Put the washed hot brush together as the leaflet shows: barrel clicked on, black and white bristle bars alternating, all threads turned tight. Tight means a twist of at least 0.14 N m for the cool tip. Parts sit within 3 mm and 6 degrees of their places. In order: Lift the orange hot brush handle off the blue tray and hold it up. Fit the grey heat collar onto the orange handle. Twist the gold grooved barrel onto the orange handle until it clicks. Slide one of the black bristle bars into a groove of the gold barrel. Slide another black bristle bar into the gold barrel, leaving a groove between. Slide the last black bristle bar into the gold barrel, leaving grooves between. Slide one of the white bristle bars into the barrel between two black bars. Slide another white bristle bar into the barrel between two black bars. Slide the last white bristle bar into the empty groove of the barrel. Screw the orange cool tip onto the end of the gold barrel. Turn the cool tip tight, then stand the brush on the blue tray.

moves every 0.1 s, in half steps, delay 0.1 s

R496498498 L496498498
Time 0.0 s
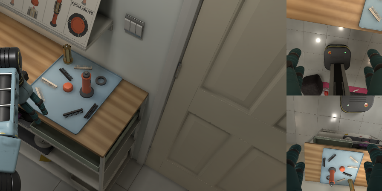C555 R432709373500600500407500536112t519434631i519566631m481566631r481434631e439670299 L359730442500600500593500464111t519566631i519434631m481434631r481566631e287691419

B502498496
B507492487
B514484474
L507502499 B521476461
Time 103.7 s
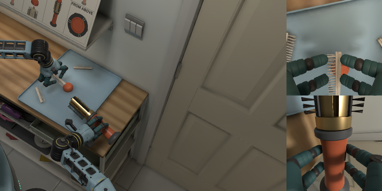C555 R491779402556551565546416527034t518475630i519525630m481524630r481476630e508743307 L438789464522596515568474568016t519516609i519483608m481484608r481517608e351734442

R514476508452526556500 L590458478532536472500
R513478510451528553500 L591458476532536472500
R515478511451528553500 L591460476533536475500
R513480510454528548500 L588462477532532477500
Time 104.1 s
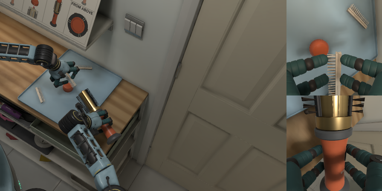C555 R494777403544582536574444538034t518475630i519525630m481524630r481476630e504739316 L454782461539588525575453547016t519516609i519483608m481484608r481517608e356735444

R512480507458526543500 L583464479530528480500
R508484506467520532500 L569470482522522483500e538504514
R506488502478514521500 L549478486515516489500
R503492499489508511500 L528486490509508493500
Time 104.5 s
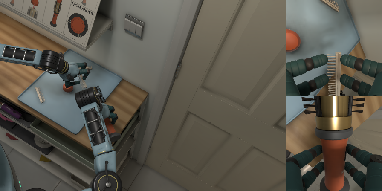C555 R495775405528595511588470537034t518475630i519525630m481524630r481476630e498736325 L467777459551580531576441528016t519516609i519483608m481484608r481517608e362737447

R499494497496504505500
hold
hold
hold
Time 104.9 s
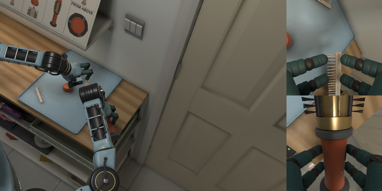C555 R495775405526596508589473536034t518475630i519525630m481524630r481476630e497736326 L468776459553579532575440526016t519516609i519483608m481484608r481517608e363737447

L501502492502500496500
R500496496 L504504486502502494500
L506506481
L507504479502500496500
L507502479
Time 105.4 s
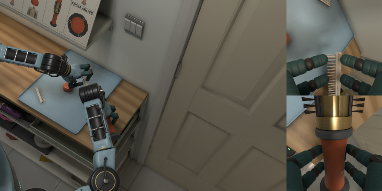C555 R495775405526596509589473536034t518475630i519525630m481524630r481476630e497736326 L469777457555577532574438525016t519516609i519483608m481484608r481517608e363737447

R499496497 L505500483
L503500488
hold
hold
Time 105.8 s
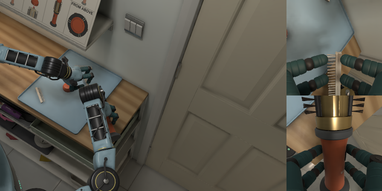C555 R495775405526596509589473536034t518475630i519525630m481524630r481476630e497736326 L470778455555577532573437525016t519516609i519483608m481484608r481517608e364737447

hold
L501498492
L502498486
L505500478
L509500473
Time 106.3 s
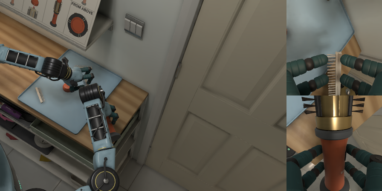C555 R495775405526596509589473536034t518475630i519525630m481524630r481476630e497736326 L471778454555577532573437525016t519516609i519483608m481484608r481517608e365738447

L509500473
L508500477t500498499i500503499m500503499r500497499
Lt500499500i500501500m500501500r500499500
Lt500501500i500499500m500499500r500501500
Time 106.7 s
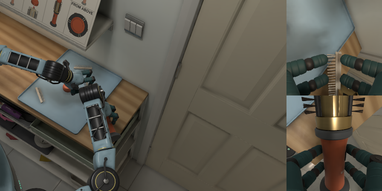C555 R495775405526596509589473536034t518475630i519525630m481524630r481476630e497736326 L472778450555577533573437525017t519516609i519483609m481483608r481517609e367738448

Lt500503500i500497500m500497500r500503500
Lt500505499i500496499m500495499r500505499
Lt500504500
Lt500503500i500498500m500497500r500502500
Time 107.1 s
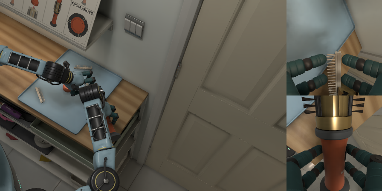C555 R495775405526596509589473536034t518475630i519525630m481524630r481476630e497736326 L473778450555577532574437525024t519520608i519480609m481480608r481521608e367738448

hold
L498498499i500499501m500499501r500501501
L493496512
L486494529
L478492545
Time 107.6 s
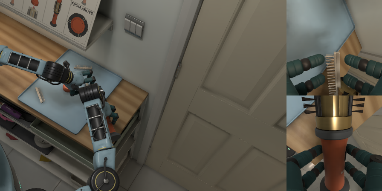C555 R495775405526596509589473536034t518475630i519525630m481524630r481476630e497736326 L472778451555577532574437525028t519522609i519478609m481478609r481522609e366738447

L474492556
L474492556
L481492550
L505484539499498502500
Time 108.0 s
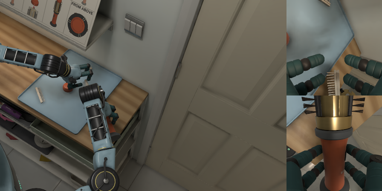C555 R495775405526596509589473536034t518475630i519525630m481524630r481476630e497736326 L468777460555577532574437525028t519522609i519478609m481478609r481523609e361737446

L530476526496498505500
L538478503
L531488483
L523496462
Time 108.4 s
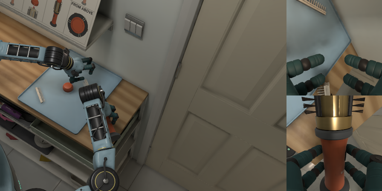C555 R496775405526596509589473536034t518475630i519525630m481524630r481476630e497736326 L472774464553579531575439527028t519522609i519478609m481478609r481523609e367737448

L519500451
L518502447
L519504445
L519502450
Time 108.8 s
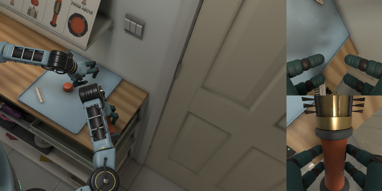C555 R495775405526596509589473536034t518475630i519525630m481524630r481476630e497736326 L476775457553579531575439527028t519522609i519478609m481478609r481523609e371738448

L515502454e527502503
L511500463e528498501
L507500473
L505500483
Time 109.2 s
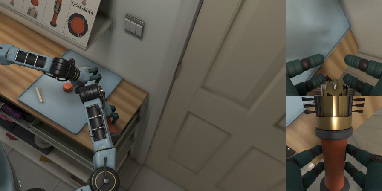C555 R495775405526596509589473536034t518475630i519525630m481524630r481476630e497736326 L478775450553579531575439527028t519522609i519478609m481478609r481523609e375739449

hold
hold
hold
L495496502t500501500i500498500m500499500r500501500
L489494506502500501500
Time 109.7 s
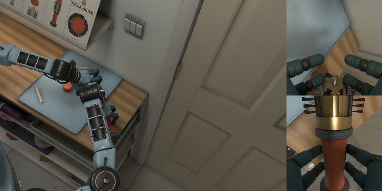C555 R495775405526596509589473536034t518475630i519525630m481524630r481476630e497736326 L479776449553579531575439527028t519522609i519478609m481478609r481523609e375739449

L471494512505506504500i500499500
L451496514509516510500
L426506510517536520500
L410514503525554533500
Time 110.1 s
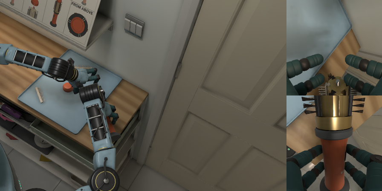C555 R495775405526596509589473536034t518475630i519525630m481524630r481476630e497736326 L474775451552580531578441521030t519523609i519476609m481477609r481524609e368737448

L405524494532574542500
L408528491536586548500
L416530488538596549500
L422530488536600548500
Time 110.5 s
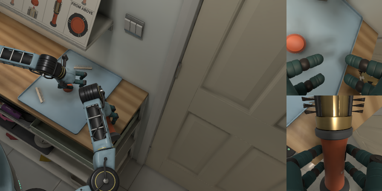C555 R495775405526596509589473536034t518475630i519525630m481524630r481476630e497736326 L458779450544586526589461476030t519523609i519476609m481477609r481524609e357735445

L429528489532602546500
L433528489529604545500
L437528490525606543500
L439528491523606543500
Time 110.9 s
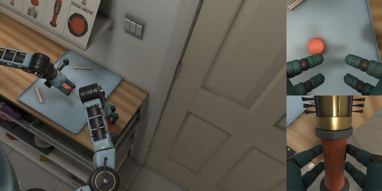C555 R495775405526596509589473536034t518475630i519525630m481524630r481476630e497736326 L446785448533592519564492424030t519523609i519476609m481477609r481524609e351734442

L441526490520608539500
L443526491517610538500
L444526489511612535500
L445526492508612532500
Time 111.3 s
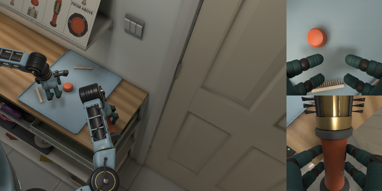C555 R495775405526596509589473536034t518475630i519525630m481524630r481476630e497736326 L436789447521597512506511401030t519523609i519476609m481477609r481524609e348733440

L445526492504612530500
L447524492503612529500
L449520491500608526500
L454516491497598523500e494504499
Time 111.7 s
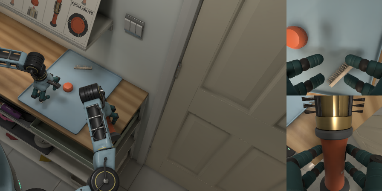C555 R495775405526596509589473536034t518475630i519525630m481524630r481476630e497736326 L427794446509600504443509419030t519523609i519476609m481477609r481524609e345732439

L464512493497578516500e494504499
L475508493497554512500e498504499
L485502496499530506500e499502502
Le502504501
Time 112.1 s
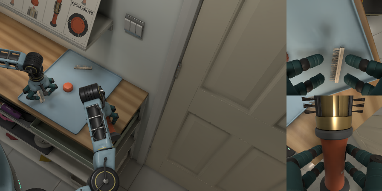C555 R495775405526596509589473536034t518475630i519525630m481524630r481476630e497736326 L421796445501600500413501450030t519523609i519476609m481477609r481524609e344732438

hold
hold
L499498497500500500500
hold
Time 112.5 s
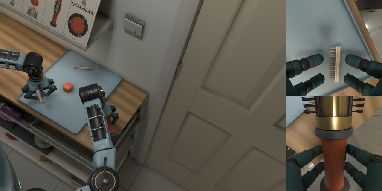C555 R495775405526596509589473536034t518475630i519525630m481524630r481476630e497736326 L420796444500600500412500453030t519523609i519476609m481477609r481524609e344733438

L499504497500502500500
L500514496
L500526496500502500500
L500534496500502500500
L500536496
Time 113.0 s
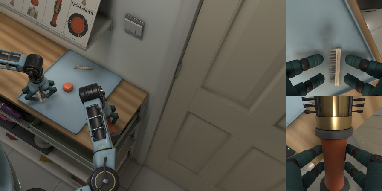C555 R495775405526596509589473536034t518475630i519525630m481524630r481476630e497736326 L420800444500600500411500454030t519523609i519476609m481477609r481524609e345733439

L500532496
L499520497
L499510497
hold
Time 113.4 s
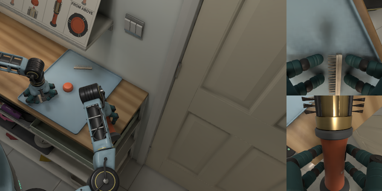C555 R495775405526596509589473536034t518475630i519525630m481524630r481476630e497736326 L420804444500600500411500455030t519523609i519477609m481477609r481524609e346734439

hold
Lt500495500i500505500m500505500r500495500
hold
Lt500495500i500505500m500505500
Lt500495500i500505500m500505500r500495500
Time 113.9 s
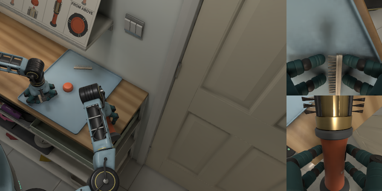C555 R495775405526596509589473536034t518475630i519525630m481524630r481476630e497736326 L420805444500600500411500455021t519518609i519481609m481481609r481520609e346734439

Lt500495500i500505500m500505500r500495500
Lt500501500i500500501m500505500
Lt500500499i500502499m500501499r500499499
Lt500498498i500504497m500503497r500497497
Lt500496498i500505497m500504497r500496497
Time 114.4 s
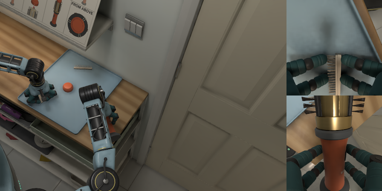C555 R495775405526596509589473536034t518475630i519525630m481524630r481476630e497736326 L420804444500600500411500455018t519517609i519482609m481483609r481517609e346734439

hold
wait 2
L499494497
L499486497
R502496496501500498500 L505474493500496500500
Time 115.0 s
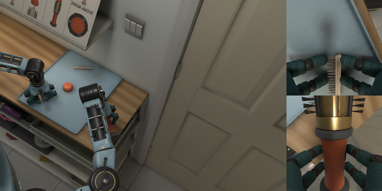C555 R495775405526596509589473536034t518475630i519525630m481524630r481476630e497736326 L420804444500600500411500455017t519516608i519483608m481484608r481517608e345734439

R505496493502500496500 L515464489500490500500
R514496488504500491500e510494487 L538462482500474500500
R522496483508500486500e517492481 L559466473498454499500
R534496477511500479500 L579472468499428497500
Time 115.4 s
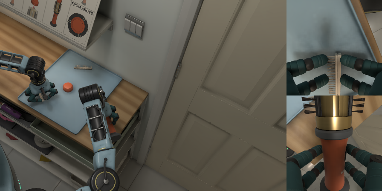C555 R497775404529595510588469536034t518475630i519525630m481524630r481476630e498736324 L424799442500600500415500447017t519516608i519483608m481484608r481517608e350734441

R541496474514498471500 L588476466500406496500
R543496471517498466500 L590478469502394494500
R543498471518498462500 L586478472502388494500
R540498472522498459500 L580478476501384494500e582512518
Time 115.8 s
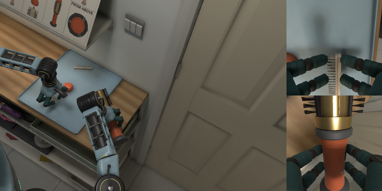C555 R504775401544588518581452533034t518475630i519525630m481524630r481476630e504736317 L439795438501600500454501411016t519516608i519483608m481484608r481517608e364738447

R539498471523498457500 L577476478499384491500e575506513
R538500473523498456500 L573476481499384491500e572502509
R539500471522498453500 L572476485499384491500
R538502473523498451500 L569476486498384490500
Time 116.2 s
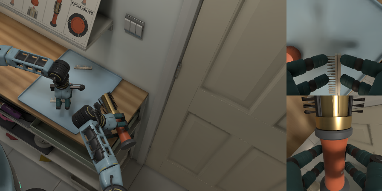C555 R512775397564571530566429526034t518475630i519525630m481524630r481476630e508736309 L452792435504600502519501402016t519516608i519483608m481484608r481517608e376739449

R538502473527498448500e512508466 L569476486498384488500
R538504473527498446500e509508473 L568476488498384488500
R535504474528498445500e508510477 L568476488497384488500
R535504474529498443500e504516485 L570476489496386485500
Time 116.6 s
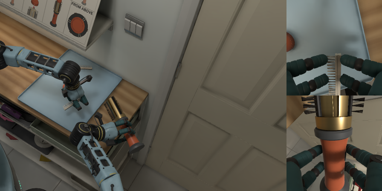C555 R520775393581543539541410514034t518475630i519525630m481524630r481476630e510738304 L464788434507600505577498436016t519516608i519483608m481484608r481517608e387740449

R535504474530498439500e501520492 L569476491496386485500
R533506475531498437500e498526499 L571474491494386484500
R530506476531496437500e493530510 L573474492494388484500
R522508479530496439500e490542513 L576474496494396482500
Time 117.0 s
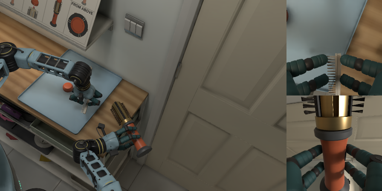C555 R526776389589505544507400497034t518475630i519525630m481524630r481476630e509741304 L477784433511599508599489497016t519516608i519483608m481484608r481517608e399740447

R517508481528496445500e488556508 L572476498494406482500
R508508486523496457500e488556502 L561478500496428485500
R502506490515498470500e490548498 L545484502498450488500
R496502494 L524490499
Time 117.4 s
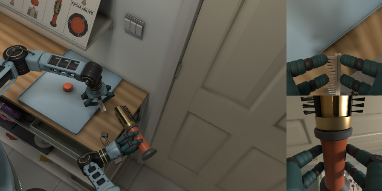C555 R529777387585472545478404481034t518475630i519525630m481524630r481476630e508750304 L489780433514598512586482547016t519516608i519483608m481484608r481517608e408739444

L509494499
hold
hold
hold
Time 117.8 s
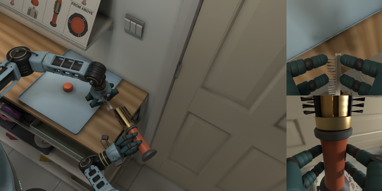C555 R529777386583467544474406479034t518475630i519525630m481524630r481476630e507752304 L491780434515598513582480553016t519516608i519483608m481484608r481517608e409739444

L499498497500500500500
hold
L500500496
L501500492501500498500
L503502488
L505502483
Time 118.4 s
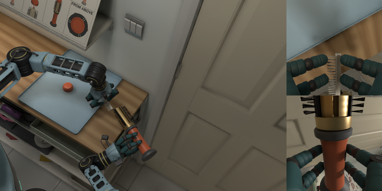C555 R529777387583467544474406479034t518475630i519525630m481524630r481476630e507752304 L491780433515598513582480553016t519516608i519483608m481484608r481517608e409739443

L506502481501500498500
L508500482
L507500483
L506498487
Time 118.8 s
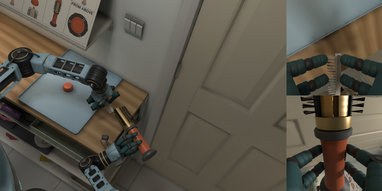C555 R529777386583467544474406479034t518475630i519525630m481524630r481476630e507752304 L493780430516598514582479553016t519516608i519483608m481484608r481517608e411740443

L502498490
L501498494
hold
hold
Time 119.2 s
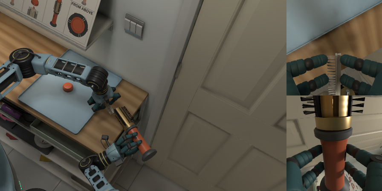C555 R529777386583467544474406479034t518475630i519525630m481524630r481476630e507752304 L494780429516598514582479553016t519516608i519483608m481484608r481517608e412740442

hold
hold
hold
L496500498
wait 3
L501498494
L505498489
L510498482
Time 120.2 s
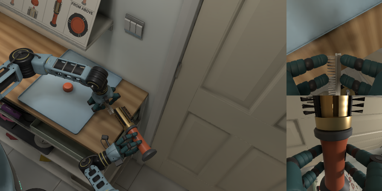C555 R529777387583467544474406479034t518475630i519525630m481524630r481476630e507752304 L494781429516598513582479553016t519516608i519483608m481484608r481517608e412740442

L512498477
L512498477
L509498480t500498499i500503498m500503498r500497498
L506498487t500499500i500501500m500501500r500499500
